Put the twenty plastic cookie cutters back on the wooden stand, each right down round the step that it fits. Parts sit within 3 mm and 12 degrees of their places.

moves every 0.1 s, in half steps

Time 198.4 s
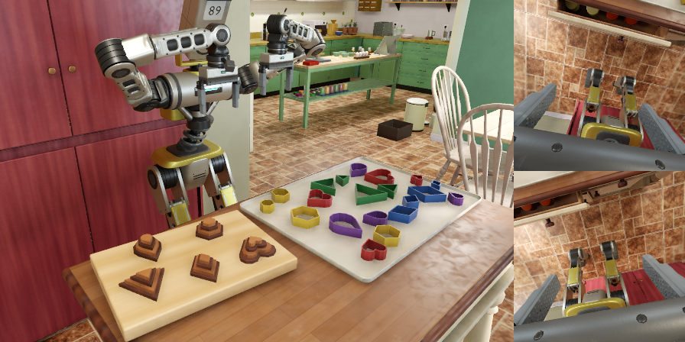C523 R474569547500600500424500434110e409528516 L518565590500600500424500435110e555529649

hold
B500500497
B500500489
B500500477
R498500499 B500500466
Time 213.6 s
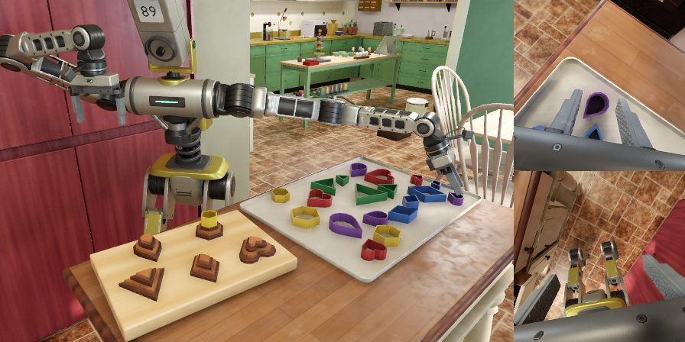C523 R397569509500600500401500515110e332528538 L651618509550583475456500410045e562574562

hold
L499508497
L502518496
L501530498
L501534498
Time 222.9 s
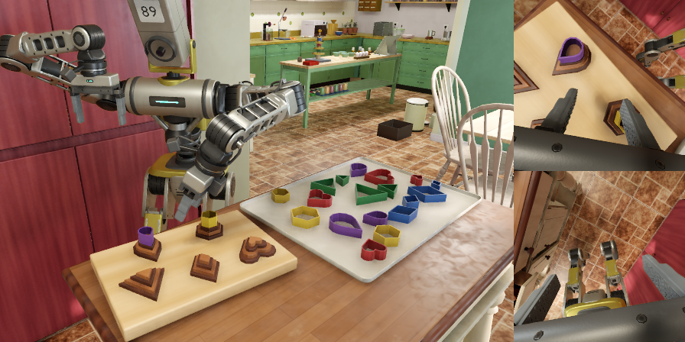C523 R397569509500600500401500515110e332528538 L465602446458590515534500594057e521550499

L611514532496492489500
L611514532496492489500
L613514533497492488500
L613514533498492486500e562504556
L613512533497492488500e558508559
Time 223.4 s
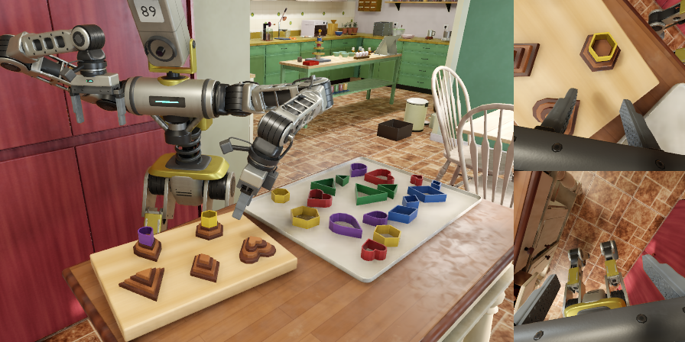C523 R397569509500600500401500515110e332528538 L492605454466594510528500596057e541550514

L613512533497492488500e554514559
L613514533497492488500e547516558
L611514532498492486500
L611514532498492486500
L613514533497492488500
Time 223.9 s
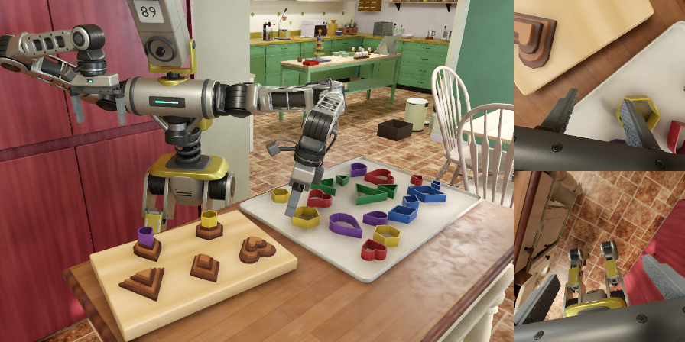C523 R397569509500600500401500515110e332528538 L525609464478597504519500598057e553555530

L613514533497492488500
L613514533500492487500
L614514531500492487500
L613514533498492486500
L613514533498492486500
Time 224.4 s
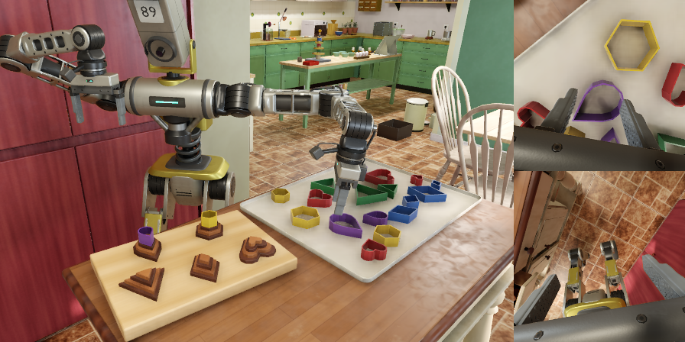C523 R397569509500600500401500515110e332528538 L556612472489599501512500599057e560562543

L611514532500492487500
L610516531500492487500
L598518527499492488500
L583518522498494490500
L555520515499496493500
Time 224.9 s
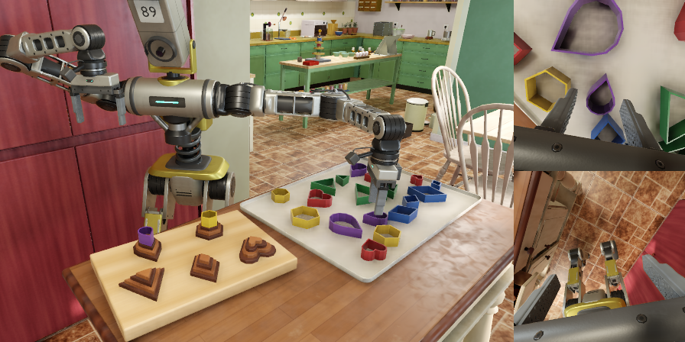C523 R397569509500600500401500515110e332528538 L581617480499600500505500600057e561566548

L530516508500498496500
L512510503
hold
hold
hold
L500510500
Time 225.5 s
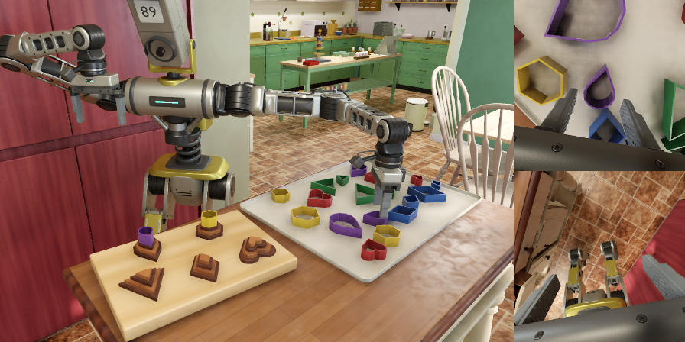C523 R397569509500600500401500515110e332528538 L584619480500600500505500600057e561566549

L498520499
L500530500
L500534500
L500530500
L498520499
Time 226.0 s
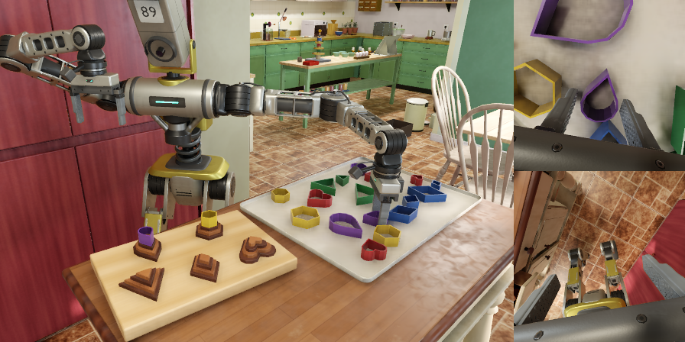C523 R397569509500600500401500515110e332528538 L583626480500600500505500600057e561567549

L500510500
hold
hold
L500500500500500500484
hold
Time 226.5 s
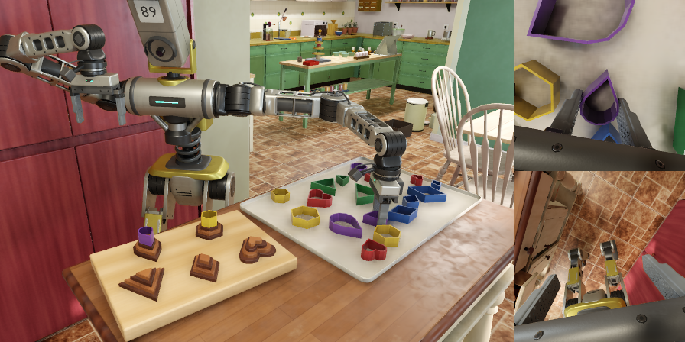C523 R397569509500600500401500515110e332528538 L583627480500600500505500600045e561567549

hold
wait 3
L500488500
L498474499
L498450499
L492434498500496500500
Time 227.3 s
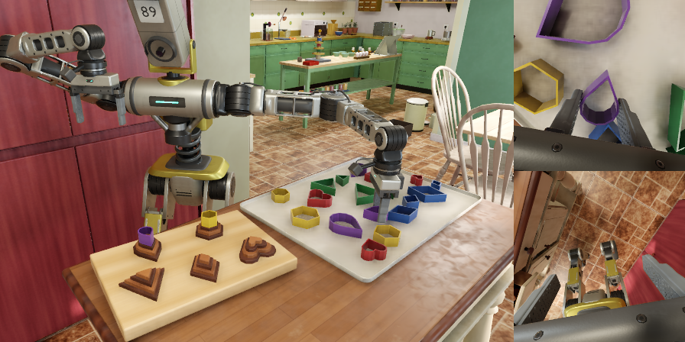C523 R397569509500600500401500515110e332528538 L583622480500600500505500600045e561566549

L461434488500482500500
L430446479500468500500
L413462473500462500500
L408476473502460501500
L408486473502460501500
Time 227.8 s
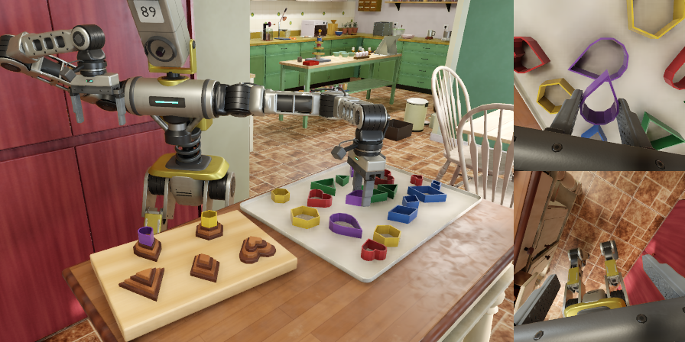C523 R397569509500600500401500515110e332528538 L566609475500600500478500598045e561564546

L410488474500460500500
L410488474499460502500
L408488475499460502500
L408490473500458500500e484476464
L408490473500458500500e482472460
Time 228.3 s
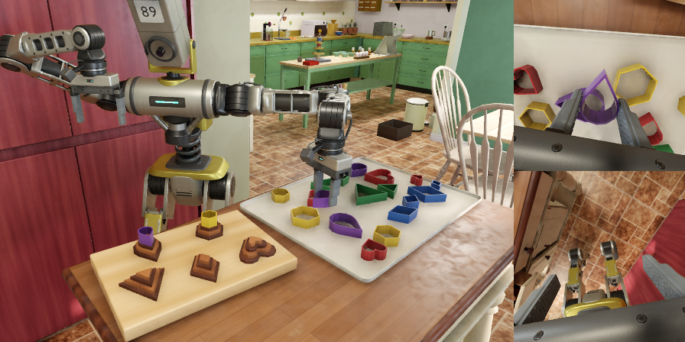C523 R397569509500600500401500515110e332528538 L542606468501600500445500583045e558560538

L411488473499460502500e477470456
L410488474499460502500
L410488474499458502500
L410490474500460500500
L410488474500460500500
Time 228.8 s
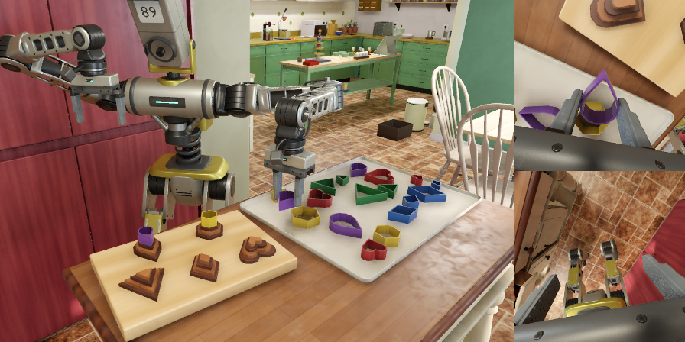C523 R397569509500600500401500515110e332528538 L520603462500600500420500560045e550553525

L408488473500460500500
L408488473499460502500
L410490474499460502500e448474451
L410490474500458500500e443472452
L411488473500458500500e437476452
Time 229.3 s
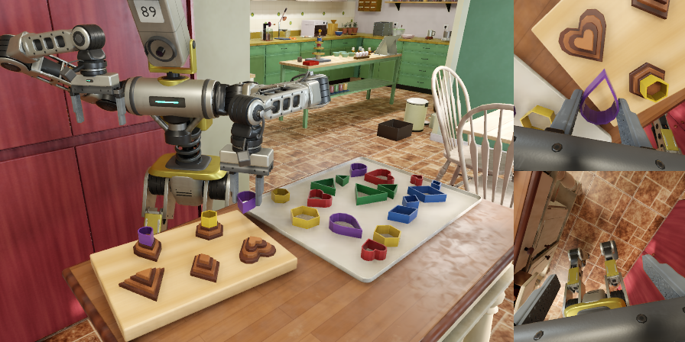C523 R397569509500600499401500515110e332528538 L494600454501600500403500524045e537546511

L410488474499460502500e435482455
L410488474499460502500e433484459
L408488473499460502500e428486461
L408488473498460499500e422486464
L410490474498460499500e418490467
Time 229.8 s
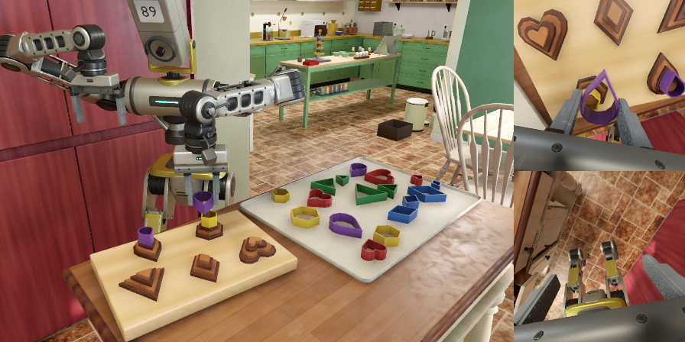C523 R397569509500600500401500515110e332528538 L469597447500600500401500487045e518542500

L410490474500460500500e416494472
L410496474499460502500e412498475
L412502475499462502500
L422514478500466500500
L436522480500472500500
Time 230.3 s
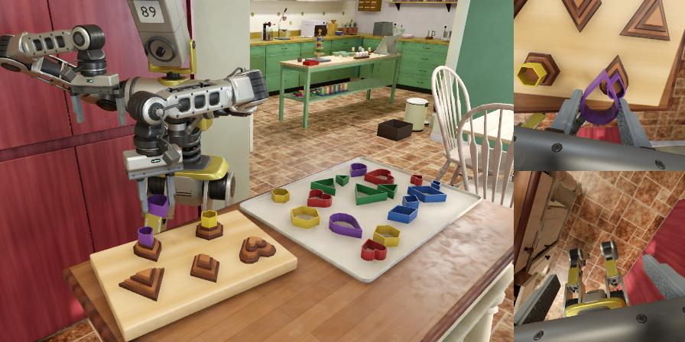C523 R397569509500600500401500515110e332528538 L446597441500600501412500453045e494543494

L460526487498482499500
L481522493497490501500
L495514497
hold
L500500500
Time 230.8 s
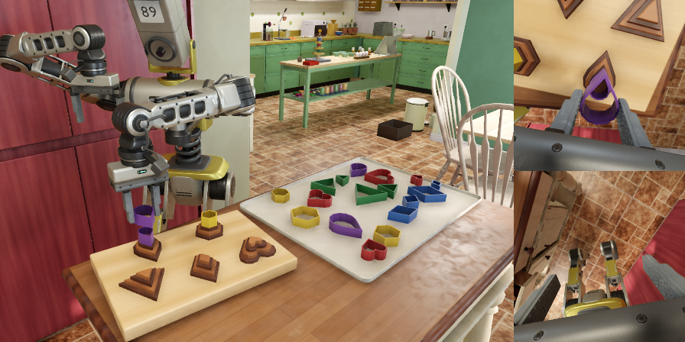C523 R397569509500600500401500515110e332528538 L440601439500600500416500445045e489546493

hold
L500502500
L500510500500506500500
L500520500499510497500
L500526500499510497500
L499526502500508500500
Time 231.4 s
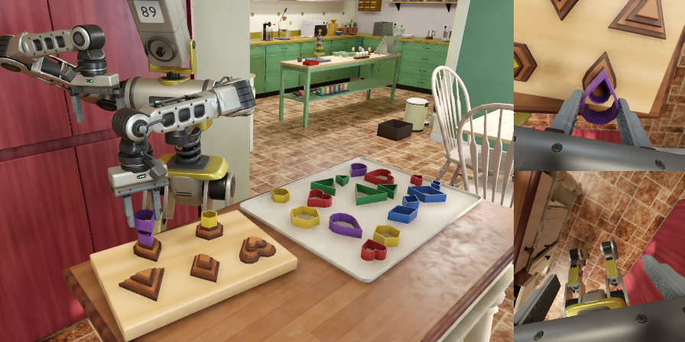C523 R397569509500600500401500515110e332528538 L440605439501600499414500450045e489548492

L500528500500506500500
L500530500
L500532500
L500530500e501508498
L500526500e500504500
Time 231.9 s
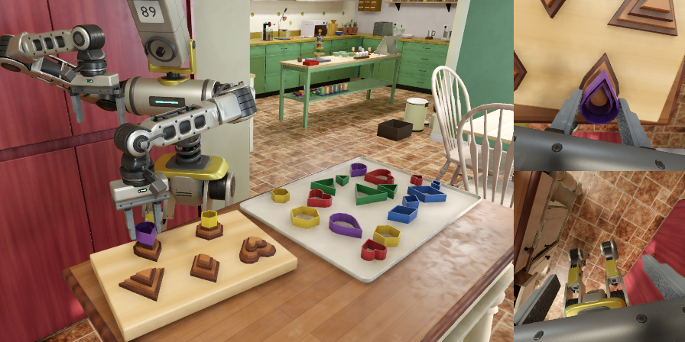C523 R397569509500600500401500515110e332528538 L440613439501600499412500452045e489551492

L499522502
L500514500
L501508498500500500510
L501502498500500500507
hold
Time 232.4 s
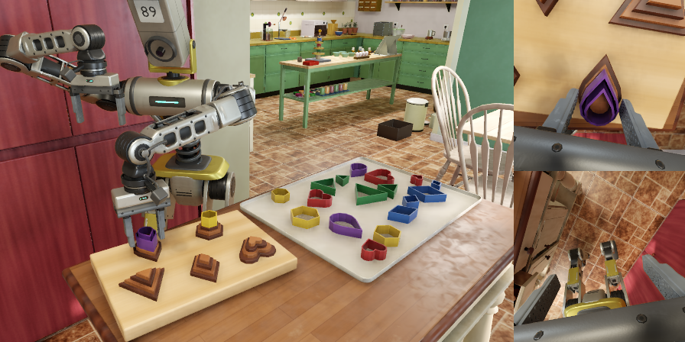C523 R397569509500600500401500515110e332528538 L440616439501600499412500452052e489552491

hold
hold
hold
L499486502
L499468502
L505440504500498500500
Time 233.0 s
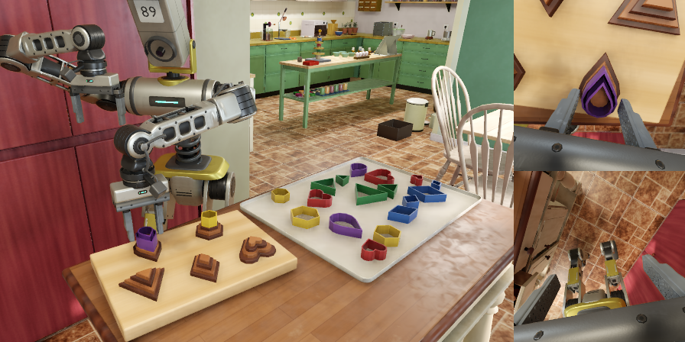C523 R397569509500600500401500515110e332528538 L440613439501600499412500452052e489551492

L514424511502496501500
L538430536505488504500
L564454560510478507508e595460524
L581480575512474508500
L584500579512472508500
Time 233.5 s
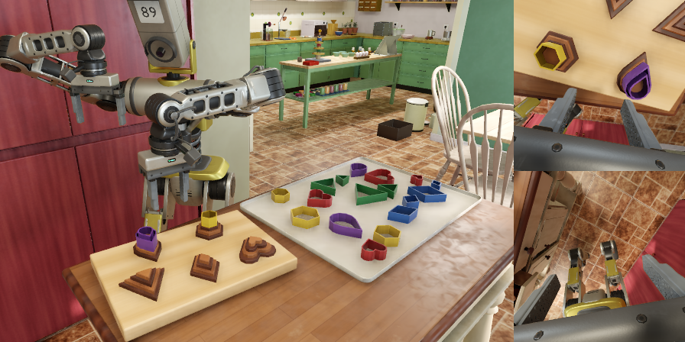C523 R397569509500600500401500515110e332528538 L455599452496600505421500439060e507541497

L583514580514472509500
L583520580513472511500
L583524580511474510500e608516561
L582522578511474510500
L582522578511472510500
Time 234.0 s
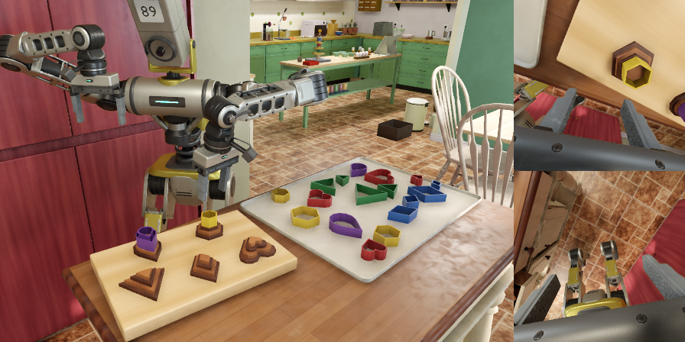C523 R397569509500600500401500515110e332528538 L476604473484598512438500421060e537545512

L582524578510472512500
L582524579509474513500
L581520577507474512500
L581520577508474511500
L581520577508474511500
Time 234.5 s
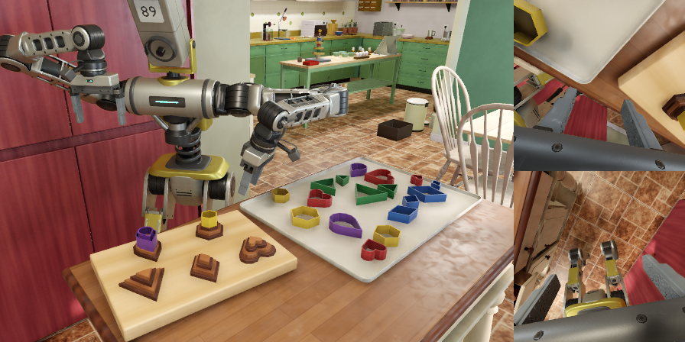C523 R397569509500600500401500515110e332528538 L498609494470595513460500408060e558560539

L581522577506474512500
L580522574506474512500e516584632
L575524570506476512500e499580622
L566526561504480511500e486568607
L547526545504486506500e484544574
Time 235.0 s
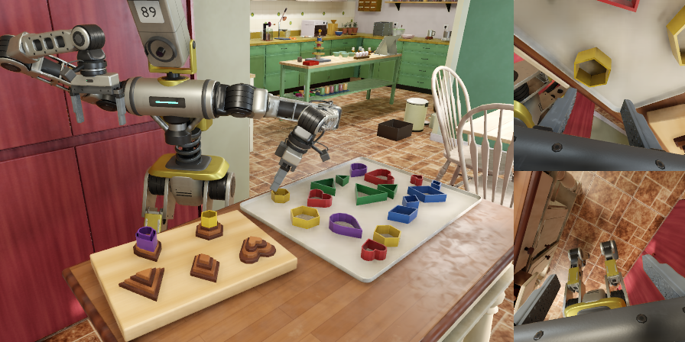C523 R397569509500600500401500515110e332528538 L517615512458590508481499402060e561581572

L527522526503492504500e489520541
L513512511e496506518
L505504503
hold
hold
L501510498
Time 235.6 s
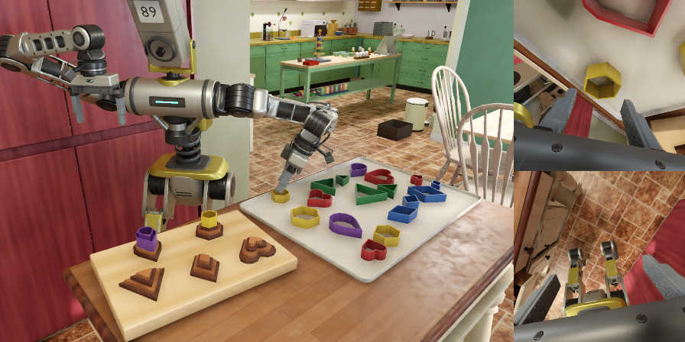C523 R397569509500600500401500515110e332528538 L519618514457590508483500402060e560584578

L501522498
L501532498
L500536500
L500530500
L500520500
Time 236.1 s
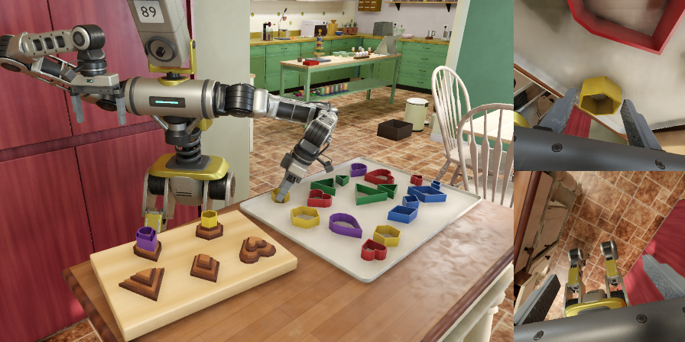C523 R397569509500600500401500515110e332528538 L519625514457590508483500402060e560583579

Le498508504
hold
hold
L500500500501500498484
hold
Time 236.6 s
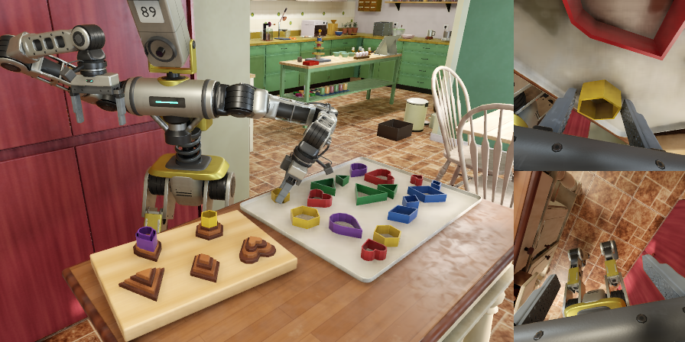C523 R397569509500600500401500515110e332528538 L519626514457590508483500402060e559584579

hold
hold
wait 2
L500488500
L500472500
L495446493
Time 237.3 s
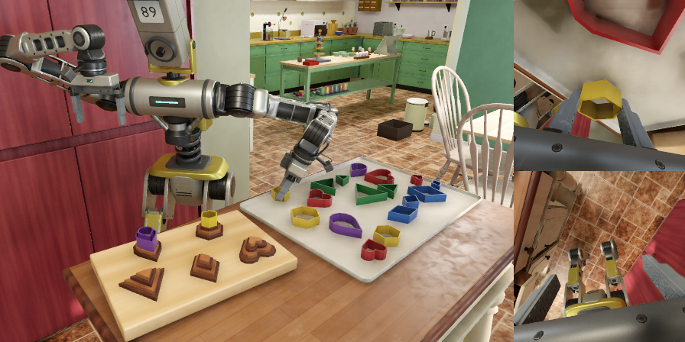C523 R397569509500600500401500515110e332528538 L519624514457590508483500402047e560583579

L483428481500502500500
L464430456500506500500
L445442434499510502500
L433458419499512502500
L430470415500512500500
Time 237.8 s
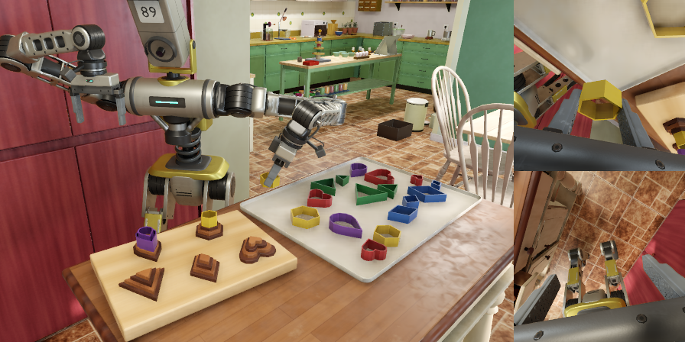C523 R397569509500600500401500515110e332528538 L508608501458590511476500403047e563572559

L428476414500512500500
L428480414499512502500e466428390
L427482411497514501500
L430480411497512501500
L429484412499512502500
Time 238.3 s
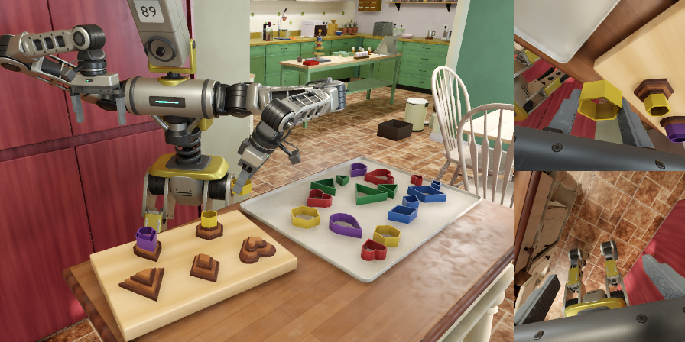C523 R397569509500600499401500515110e332528538 L489602478460590516465500406047e552553528

L429486412499512502500
L433494419500512500500
L443504430498510499500e427486431
L463516453497508501500e448494455
L482520473
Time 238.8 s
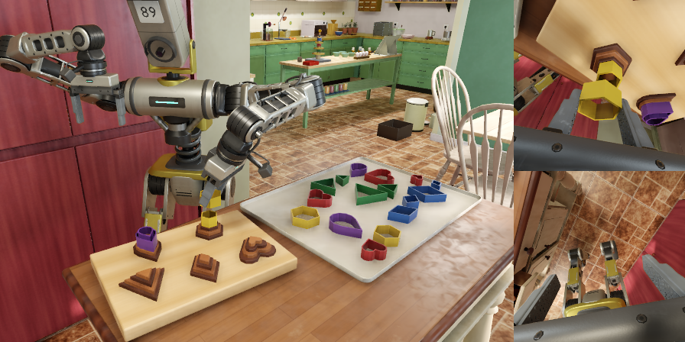C523 R397569509500600500401500515110e332528538 L473601459461590520455500411047e534548508

hold
L499504497
hold
hold
L503514499501500498500
